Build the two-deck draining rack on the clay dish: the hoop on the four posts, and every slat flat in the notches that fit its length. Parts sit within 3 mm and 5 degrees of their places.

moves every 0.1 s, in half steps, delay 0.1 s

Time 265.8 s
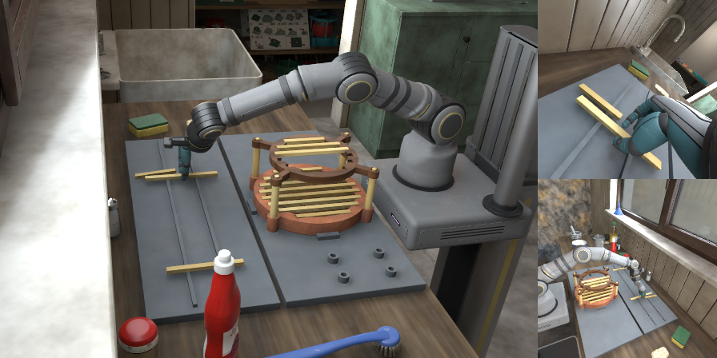C531 R462684564485599496474500597010t512523604i513555605m505537562e552613550

hold
hold
hold
Rt500504500i500499501
Rt500506500i500496501
Rt500506500
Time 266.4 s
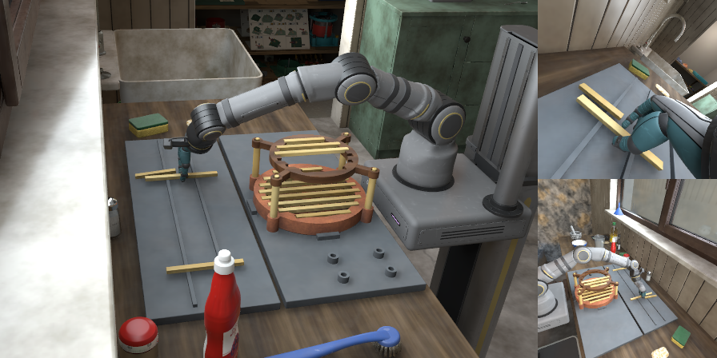C531 R461685564485599496474500597008t513525605i513554606m505537562e552614550

Rt500506500i501493500
Rt500506500i501492500
Rt500503499i501495499
Rt500506498i501492497m500500498
Rt500506497i501493497m500500497
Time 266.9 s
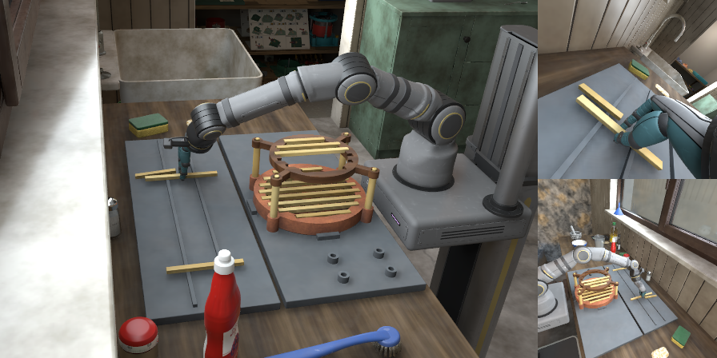C531 R461685564485599496474500597002t513529606i513550607m505537562e552614550

hold
R501494502i501495498m500500497
R501488502
R501474502
R502460499i501494498m500500497
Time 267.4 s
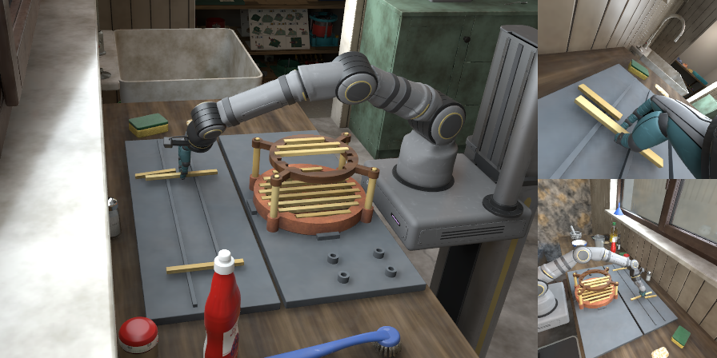C531 R461684564485599496474500597001t513529604i513550606m505537558e552613550

R506440499501500502500
R512422497
R526406493503500501500
R540398489504500500500
R560398484507500500500
